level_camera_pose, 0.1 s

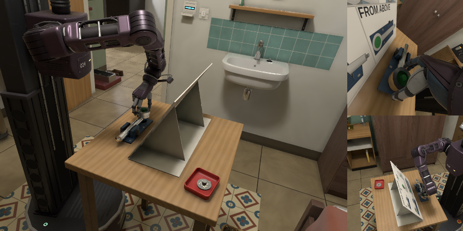R -85 492 885, 0 100 1, -56 0 -83, 69, tips 13 -2 105, 20 80 106, 5 81 105, -8 34 55, -18 33 50. Base. Camera 1356, 4 50 87, 100 -9 0
R479623471500600501444500417069t500500500i500500500m500500500r500500500l500500500 B500500500

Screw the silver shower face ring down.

R479623471500600500493500400069r500500499
